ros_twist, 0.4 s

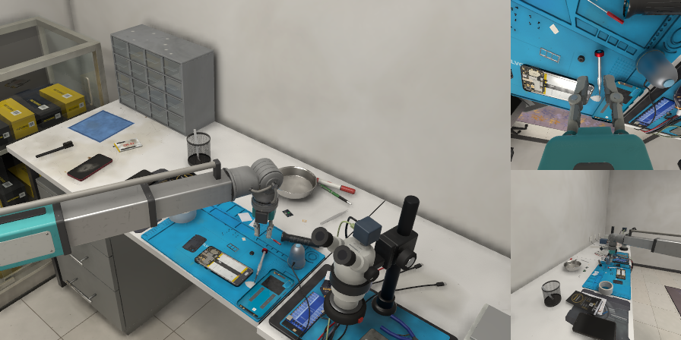R 827 280 88, 0 3 -100, 95 -31 -1, 19. Camera 683 -737 1016, 9 81 -58, 100 -9 3

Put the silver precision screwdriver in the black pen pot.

twist: {linear: {x: 0.005, y: -0.024, z: 0.001}, angular: {x: -0.06, y: 0.01, z: -0.04}}
gripper: {position: 0.019}
